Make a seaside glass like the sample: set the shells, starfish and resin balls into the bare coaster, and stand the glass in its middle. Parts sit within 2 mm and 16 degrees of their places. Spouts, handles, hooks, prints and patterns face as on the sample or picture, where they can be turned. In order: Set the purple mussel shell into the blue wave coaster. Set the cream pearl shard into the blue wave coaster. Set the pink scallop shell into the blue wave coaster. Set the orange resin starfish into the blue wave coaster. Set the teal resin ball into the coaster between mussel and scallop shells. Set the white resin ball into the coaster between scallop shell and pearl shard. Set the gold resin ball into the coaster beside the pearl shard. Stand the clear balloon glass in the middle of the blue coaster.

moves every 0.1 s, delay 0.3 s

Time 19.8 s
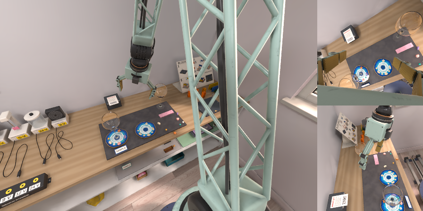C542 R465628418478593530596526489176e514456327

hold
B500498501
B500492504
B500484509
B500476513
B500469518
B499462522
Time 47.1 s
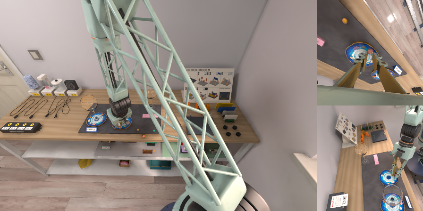C542 R431684402472590534422500438021e468492356

R500500500500500500506
hold
hold
hold
hold
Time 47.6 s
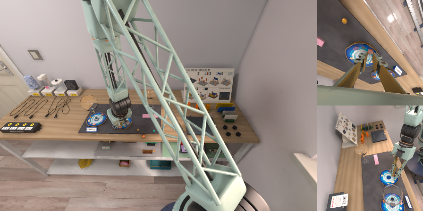C542 R431685402472590534422500438021e467493356

R501495500
R502490499500500500509
R507486496498503500500
R513487493496507499500
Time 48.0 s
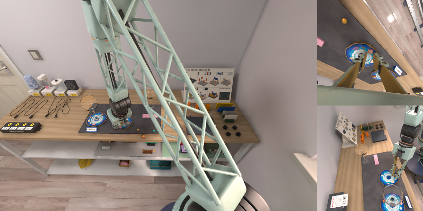C542 R431685402472590534422500438027e467493356

R522488489492512497500
R529490485489516496500
R536493482485520496500
R540495481483523496500
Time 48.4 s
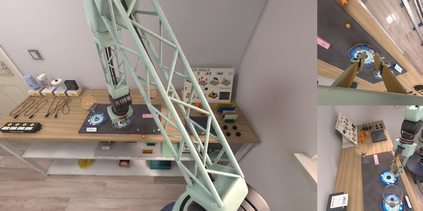C542 R434680400474591533419498442036e471488353

R541498481481524496500
R540500480480525496500
R540505481480525496500
R539506483481524496500
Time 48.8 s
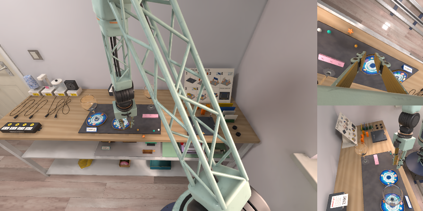C542 R450676392487597519404493471036e479481350

R533507486482521497500
R528508488484519498500
R522510491487515498500
R516511493490511499500
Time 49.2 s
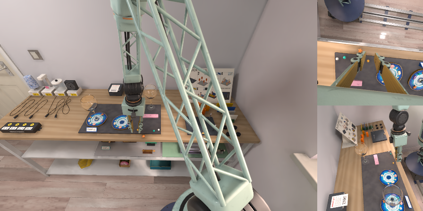C542 R466677385494600496400494508036e488480355

R508511496493506499500
R504509498496503499500
hold
hold
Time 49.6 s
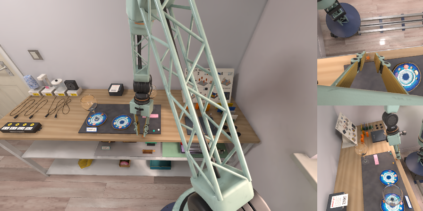C542 R474681381492598480404498528036e495485365

R500500500
hold
R500501500
R500505500
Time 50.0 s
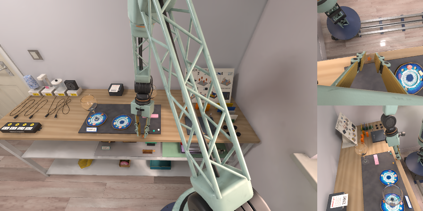C542 R475683381493597478405500530036e495488368

R499509500
R499512500
R500513499
R500511500
R500507500
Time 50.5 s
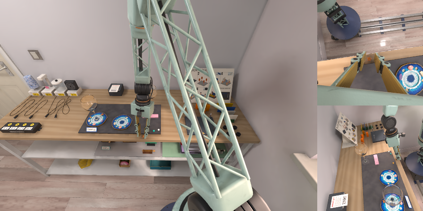C542 R475685381493597478405500530036e494489369

R500502500
hold
hold
R500500500500501499487
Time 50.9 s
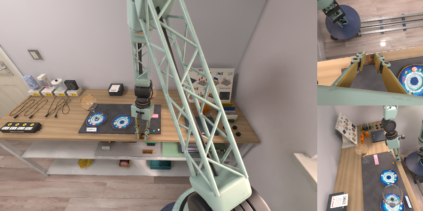C542 R475689381493597478405500530036e493493372

hold
R500500500500500500500
hold
hold
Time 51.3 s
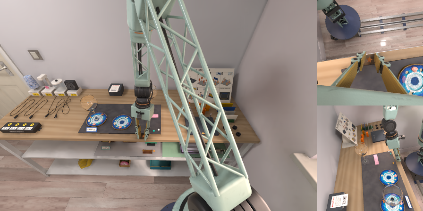C542 R475689381493597478405500530036e493493372

hold
R500494500
R499488501500501500500
R493483507500504500500
R487482515500508500500
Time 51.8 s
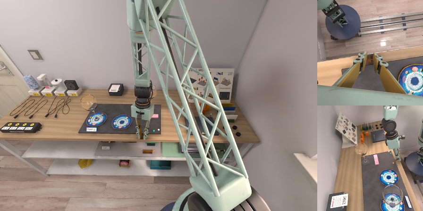C542 R475689381493597478405500530024e493493372

R478484525500514500500
R472485531500518500500
R466489538500521500500
R464492540500523501500
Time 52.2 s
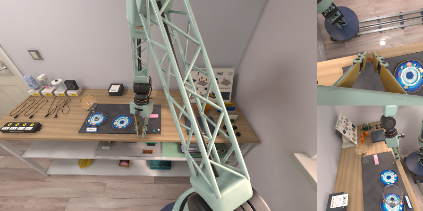C542 R473684383492597479406500534024e494488368

R463495541500524502500
R464497541501523502500
R466500540502522501500
R469503537502521501500
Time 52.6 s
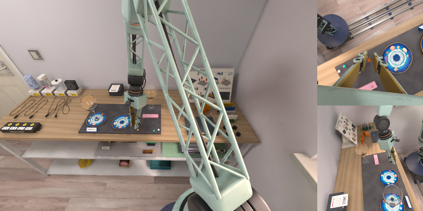C542 R459678399487597481421502562024e492489368

R473505532502518502500
R477507526502515502500
R483510519502511502500
R489512513502508502500
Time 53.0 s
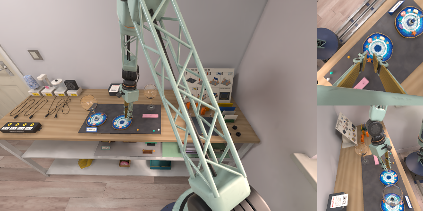C542 R445677415483598486445502583024e487494371

R495512507
R498509503
R500505500
hold
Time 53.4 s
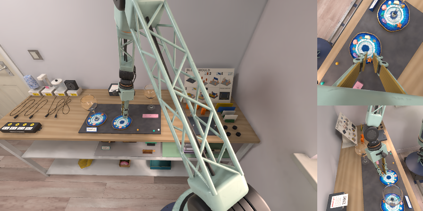C542 R438680424480598490459501591024e484500375

hold
R500500500
hold
hold
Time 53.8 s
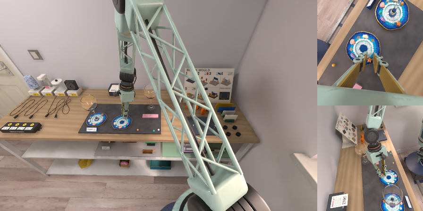C542 R437684425479597491461500592024e484501376

R500501500
R501502500
R500503500
R500503500
R500503500
hold
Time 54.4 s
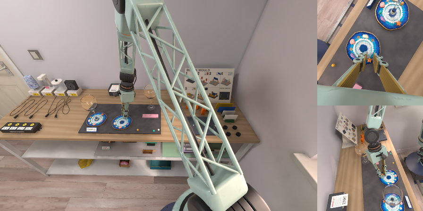C542 R437684425479597492461499592024e484502376

hold
hold
R500500500500501500506
hold
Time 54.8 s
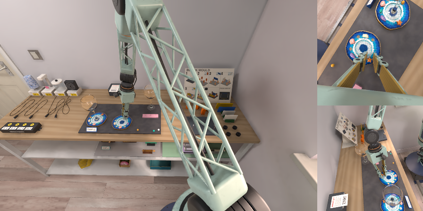C542 R437685425479597491461500592024e483502377

R500500500500500500500
hold
R500497500
R501491500
R506486497500501501494
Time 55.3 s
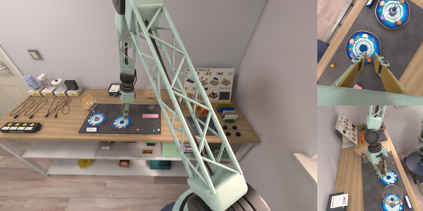C542 R437685425479597492461499592030e483502377

R515484491499503502500
R527485485499506503500
R537487480499508504500
R545490476498509505500
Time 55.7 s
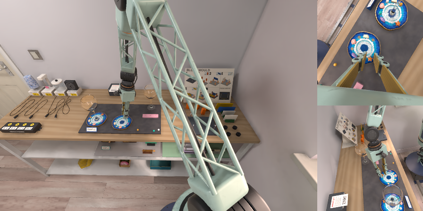C542 R439681424478597492462499593026e485500375

R549494473498510505500
R550497472497510505500
R549499472497510505500
R548502473497509505500
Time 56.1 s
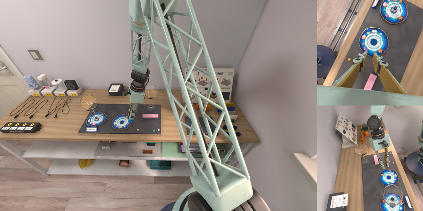C542 R452676416472596494472498596024e497490372

R546504473497509505500
R541506476497508504500
R536508478498507503500
R529510482498505502500
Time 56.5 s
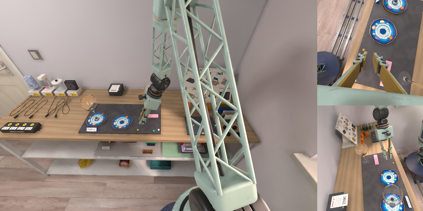C542 R475676404462592498489498599024e514485372

R522511486498504502500
R514511491498503501500
R507511496
R502508498
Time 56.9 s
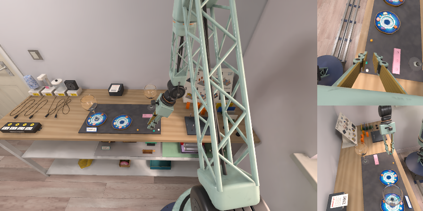C542 R490679395456590501499499600024e528486375

hold
hold
hold
hold
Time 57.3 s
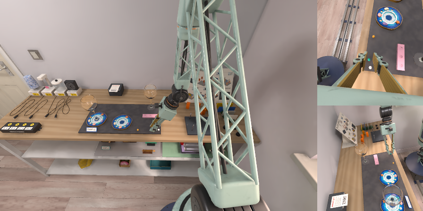C542 R493683393455589501501500600024e532489379

R499503500
R499506500
R500509500
R500509500
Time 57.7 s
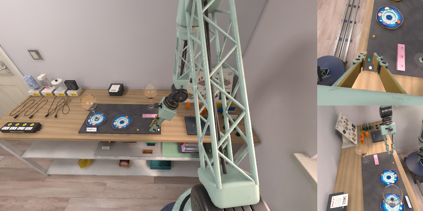C542 R493682393456590501501500600024e531489379

R500507500
R500504500
hold
hold
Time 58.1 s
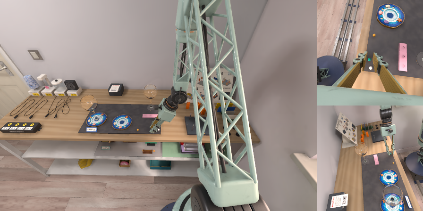C542 R492686393456590500501500600025e531492382

hold
R500500500500500500486
hold
hold
hold
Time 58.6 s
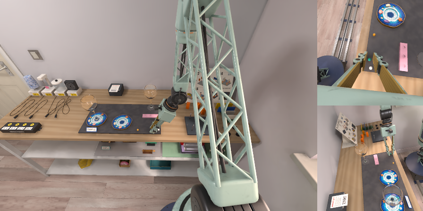C542 R492687393456590501501500600024e531493383

hold
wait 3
R499495500
R498489500
R490484501500499500500
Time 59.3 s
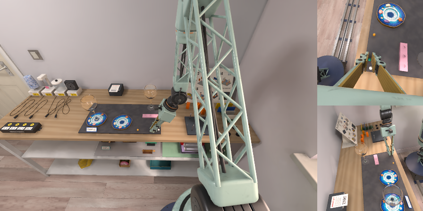C542 R492687393456590500501500600012e531493383

R480483503500498500500
R468486506500497500500
R459488507500497501500
R453491508500497501500
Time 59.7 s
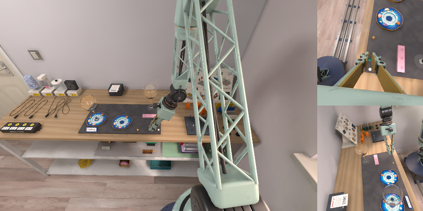C542 R489682394456590500500500600012e529490379

R450493509500497501500
R449496509500497501500
R450499509500497502500
R453501508501497502500
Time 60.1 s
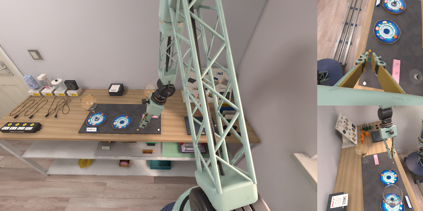C542 R472677397456590498496500600012e517486374

R457503508501497502500
R463505507500497502500
R470507506500498503500
R478510505
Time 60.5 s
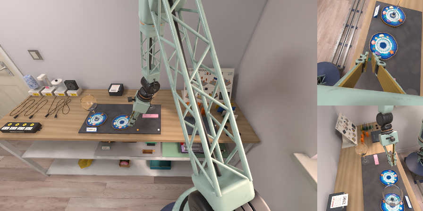C542 R454677400456590496492501600012e503488371

R485512503501500502500
R493511502
R498508501
R501505500
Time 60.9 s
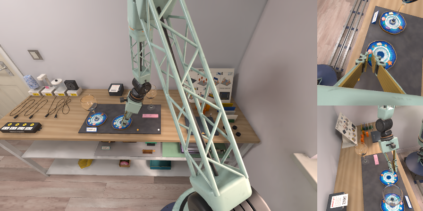C542 R440681402455589494488501599012e494493373

R501501500
hold
hold
R500501500
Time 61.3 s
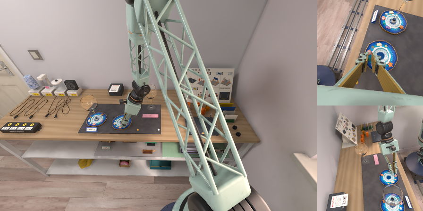C542 R439684403455589494488500599012e492496375

hold
R500502501
R500503501
R500503500
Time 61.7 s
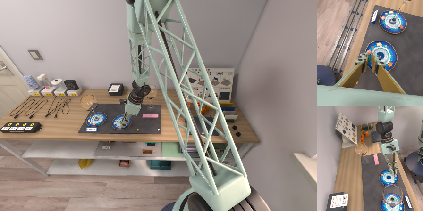C542 R439684403454589495489500599012e492496375

R500502500
hold
hold
R500500499500500500506
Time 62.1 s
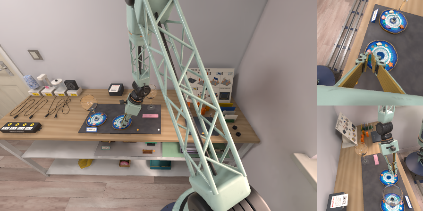C542 R439685403454589495489500599012e492497376

hold
hold
hold
R500497501
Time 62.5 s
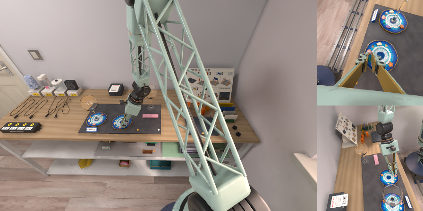C542 R439685403454589495489500599015e492497376

R500492500
R506487499502498498506
R514485498505496495500
R525485498509495492500
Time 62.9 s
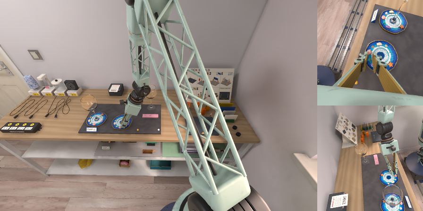C542 R439684403454589495489500599019e492496375

R535487496511493488500
R543490494512490484500
R547494495513489481500
R549497495513488479500
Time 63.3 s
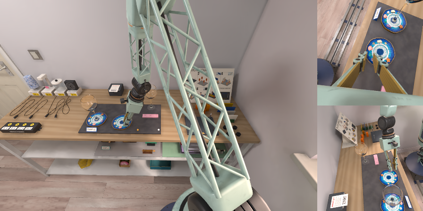C542 R444679402460592499484494599025e494489369

R550499493512488478500
R549502493511488478500
R548506491509487478500
R548508491508487478500
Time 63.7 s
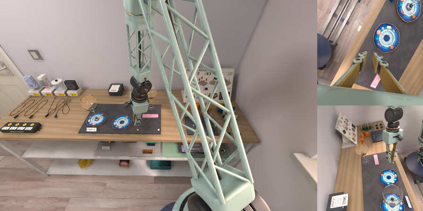C542 R466674401484598513463481591025e496480359

R547509492507488478500
R542509494505489479500
R537510496504490481500
R531511497503492484500
